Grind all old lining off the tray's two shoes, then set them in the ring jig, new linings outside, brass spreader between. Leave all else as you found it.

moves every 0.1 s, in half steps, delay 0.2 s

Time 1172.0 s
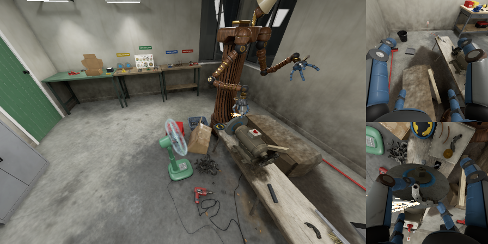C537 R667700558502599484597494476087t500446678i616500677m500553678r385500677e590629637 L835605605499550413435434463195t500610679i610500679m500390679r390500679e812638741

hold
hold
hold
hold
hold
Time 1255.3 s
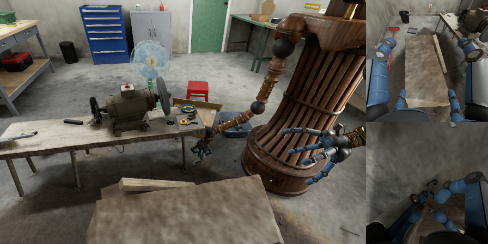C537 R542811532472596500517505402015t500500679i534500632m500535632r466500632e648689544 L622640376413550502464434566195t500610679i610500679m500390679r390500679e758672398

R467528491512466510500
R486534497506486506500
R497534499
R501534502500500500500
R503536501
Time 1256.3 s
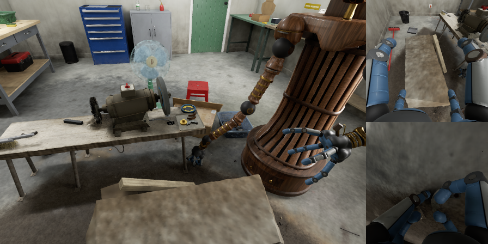C537 R531825529463593501549520415015t500500679i534500632m500535632r466500632e628684536 L622640376413550502464434566195t500610679i610500679m500390679r390500679e758672398

R504498501
R510498498
R516498498
R518498498
R522498496
R532500495
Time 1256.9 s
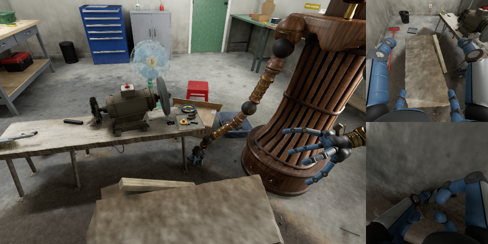C537 R534825529463593501548520415015t500499679i534500632m500535632r466500632e632685537 L622640376413550502464434566195t500610679i610500679m500390679r390500679e758672398

R535498492
R538498493t500501499
R538500493
R538500493t500502499
R537500491
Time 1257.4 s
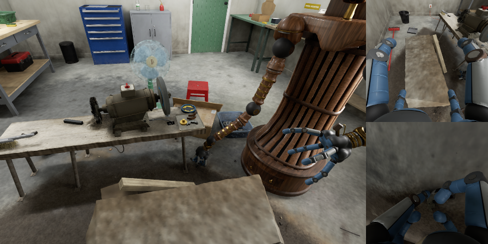C537 R543825527463593501548520415015t500499679i534500632m500535632r466500632e644688541 L622640376413550502464434566195t500610679i610500679m500390679r390500679e758672398

R538500493
R528498496
R514498497
hold
Rt500501500
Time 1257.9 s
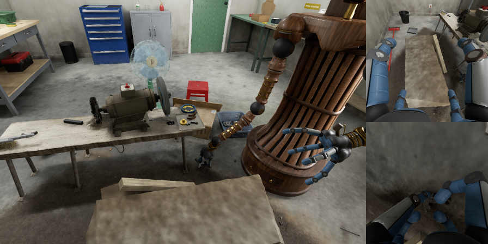C537 R551825525463593501548520415014t500500679i534500632m500535632r466500632e652689545 L622640376413550502464434566195t500610679i610500679m500390679r390500679e758672398

hold
Rt500500501
R504498492
R514500480
R521500471t500499500
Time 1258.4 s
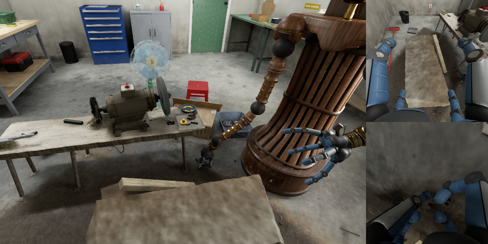C537 R551825525463593501548520415014t500500679i534500632m500535632r466500632e652689545 L622640376413550502464434566195t500610679i610500679m500390679r390500679e758672398

R524498468t500498501
R524498468t500499500
R525500470
R524500468t500503498
R524500468t500502498
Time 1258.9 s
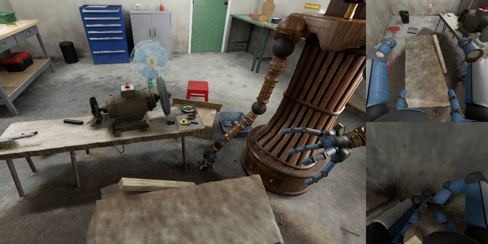C537 R557825517463593501548520415017t500497680i534500632m500535632r466500632e655690546 L622640376413550502464434566195t500610679i610500679m500390679r390500679e758672398

R518488474498500501500t500503498
R509466488498502501500t500502498
R504456492494516496500t500502498
R502462489484540491500t500501500
R503474486478558487500t500499501
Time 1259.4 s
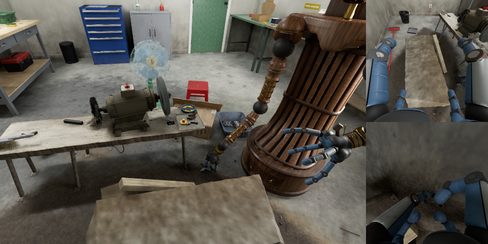C537 R562820511463593501546520414014t500501678i534500632m500535632r466500632e659690550 L622640376413550502464434566195t500610679i610500679m500390679r390500679e758672398

R503482484479564482500
R502486482481566482500t500499501
R503486484483568483500
R503486484486568484500
R503486484488566483500
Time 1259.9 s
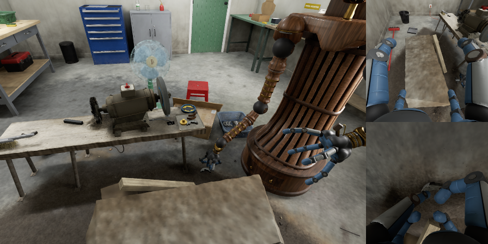C537 R563814507476597501493499400015t500500679i534500632m500535632r466500632e657690547 L622640376413550502464434566195t500610679i610500679m500390679r390500679e758672398

R505488485489568483500
R503488484492568484500
R503488486494568483500
R505488483494568483500
R504490488497552486500
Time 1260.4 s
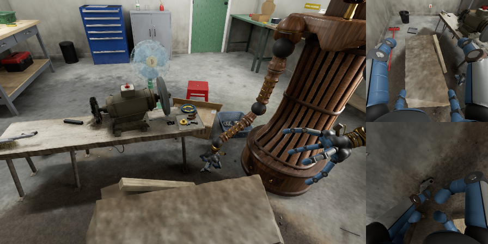C537 R564811503492600501434495425015t500500679i534500632m500535632r466500632e650689542 L622640376413550502464434566195t500610679i610500679m500390679r390500679e758672398

R500494494500526494500
hold
hold
hold
Rt500495502i502500506m500501504r498500506
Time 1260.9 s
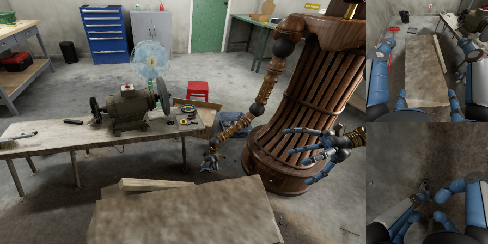C537 R565810501500600501414500449015t500500679i534500632m500535632r466500632e648688539 L622640376413550502464434566195t500610679i610500679m500390679r390500679e758672398

Rt500468510i520500529m500511525r480500530
Rt500429511i563500543m500540545r437500543
Rt500414502i593500528m500560541r407500528
Rt500422490i588500500m500559522r412500500
Ri552500485m500536505
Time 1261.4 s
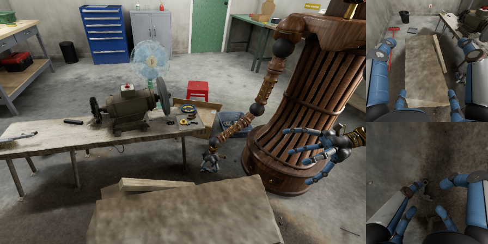C537 R565810501500600501414500449112t500437691i589500677m500568675r412500677e648688539 L622640376413550502464434566195t500610679i610500679m500390679r390500679e758672398

Ri521500487m500521498r479500487
Ri510500492m500510499r490500492
Rt500498499
hold
hold
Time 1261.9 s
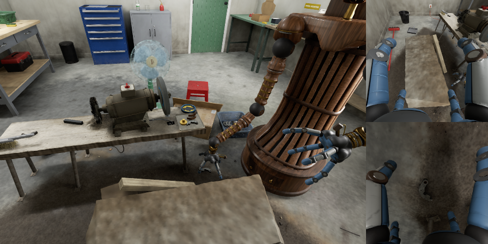C537 R565810501500600501414500449195t500391679i644500659m500610679r356500659e648688539 L622640376413550502464434566195t500610679i610500679m500390679r390500679e758672398

R498502501500506500500t500509500i501500499m500494500
R496504501500514500500t500514500m500488500
R494504500500516500500m500489500
R492504501498516501500t500508500m500490499
R492506501498516501500t500505500m500490499
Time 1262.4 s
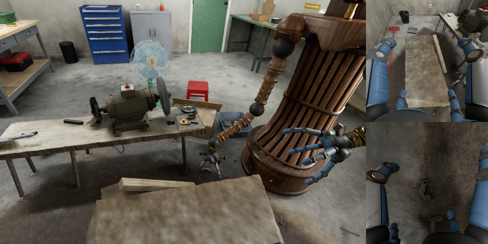C537 R564811501500600501410500457175t500404679i646500658m500599679r355500658e646688538 L622640376413550502464434566195t500610679i610500679m500390679r390500679e758672398

R494506502500516500500t500504500m500489499
R494504500500516500500t500505500m500488500
R494504500500516500500t500507500m500487500
R494504500500514500500t500508500m500487500
R494504500500514500500t500508500m500487500
